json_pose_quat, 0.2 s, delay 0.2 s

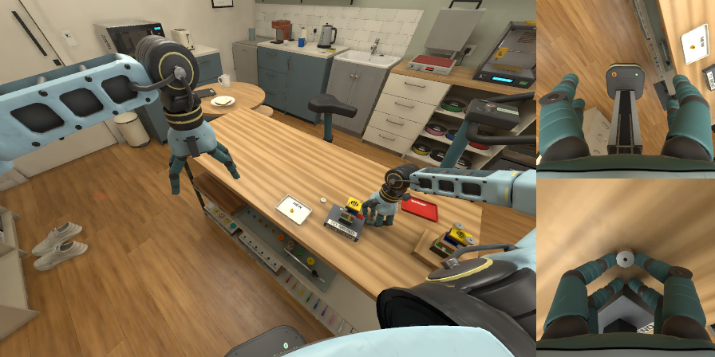R 338 -520 16, 0 0 -100, -99 17 0, 18, tips 18 -17 131, 19 17 131, -19 11 129, -19 -10 129. L 457 -2 312, 0 0 -100, 0 -100 0, 112, tips 19 66 131, 19 -66 131, -19 -66 131, -19 66 131. Base. Camera 129 -31 607, 66 -25 -71, -35 -94 0
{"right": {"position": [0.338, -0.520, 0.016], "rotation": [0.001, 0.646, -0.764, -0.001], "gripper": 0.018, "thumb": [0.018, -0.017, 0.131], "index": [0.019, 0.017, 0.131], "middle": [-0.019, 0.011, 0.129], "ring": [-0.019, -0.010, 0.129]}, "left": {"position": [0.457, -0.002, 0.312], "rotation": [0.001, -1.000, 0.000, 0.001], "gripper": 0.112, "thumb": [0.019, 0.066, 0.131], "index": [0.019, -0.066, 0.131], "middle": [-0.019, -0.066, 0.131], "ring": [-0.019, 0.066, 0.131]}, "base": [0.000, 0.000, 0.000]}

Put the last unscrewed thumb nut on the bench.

{"right": {"position": [0.338, -0.520, 0.015], "gripper": 0.031, "thumb": [0.018, -0.025, 0.131], "index": [0.019, 0.024, 0.131], "middle": [-0.019, 0.021, 0.130], "ring": [-0.019, -0.021, 0.130]}}
